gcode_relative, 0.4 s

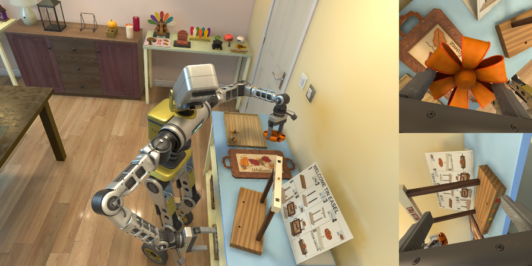R 367 -318 159, 75 62 -23, -10 -24 -97, 110. L 426 366 285, 14 -23 -96, -41 -90 16, 90. Base. Camera 498 -866 1233, -30 69 -66, 88 47 10

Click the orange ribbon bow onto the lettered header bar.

T2 G91 G1 X24.6 Y-72.7 Z55.1 A-0.4 B-3.0 C-0.1 S87.6
